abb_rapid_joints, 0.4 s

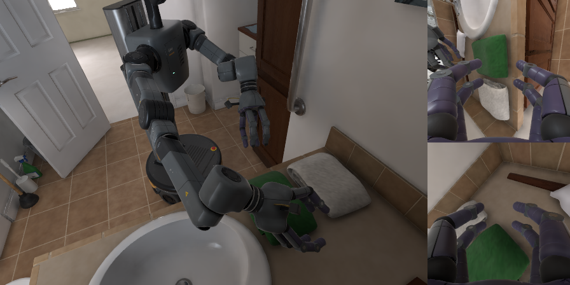R joints 74 45 -16 17 -104 67 -129, 878 -636 128, 77 28 -57, 4 -92 -40, 56, tips 22 -37 176, 22 37 176, -22 37 176, -22 -37 176. L joints 65 -14 -60 75 46 -70 19, 659 -395 129, 32 -63 -71, -44 56 -70, 66, tips 22 43 176, 22 -43 176, -22 -43 176, -22 42 176. Torso joints 498. Camera 803 -968 675, -35 65 -68, 91 40 -9
T_ROB_R: MoveAbsJ [73.8,44.6,-16.0,16.7,-103.7,66.6,-128.5], vmax, fine, tool0;
T_ROB_R: g_MoveTo 55.5;
T_ROB_R: Set_thumb [22.1,-37.4,176.2];
T_ROB_R: Set_index [22.1,37.3,175.9];
T_ROB_R: Set_middle [-22.1,37.3,175.9];
T_ROB_R: Set_ring [-22.1,-37.3,175.9];
T_ROB_L: MoveAbsJ [65.4,-14.0,-60.3,74.9,46.0,-70.4,19.1], vmax, fine, tool0;
T_ROB_L: g_MoveTo 66.3;
T_ROB_L: Set_thumb [22.1,43.0,176.1];
T_ROB_L: Set_index [22.1,-42.5,175.7];
T_ROB_L: Set_middle [-22.1,-42.5,175.7];
T_ROB_L: Set_ring [-22.1,42.5,175.7];
Set_torso [498.4];

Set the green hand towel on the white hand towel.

T_ROB_R: MoveAbsJ [74.2,44.7,-15.4,17.3,-104.7,67.2,-127.9], vmax, fine, tool0;
T_ROB_R: g_MoveTo 55.6;
T_ROB_R: Set_thumb [22.1,-37.1,176.3];
T_ROB_R: Set_index [22.1,37.8,176.4];
T_ROB_R: Set_middle [-22.1,37.8,176.4];
T_ROB_R: Set_ring [-22.1,-37.8,176.4];
T_ROB_L: MoveAbsJ [66.1,-14.1,-60.0,75.1,46.3,-70.9,19.3], vmax, fine, tool0;
T_ROB_L: Set_thumb [22.1,43.2,175.2];
Set_torso [471.2];
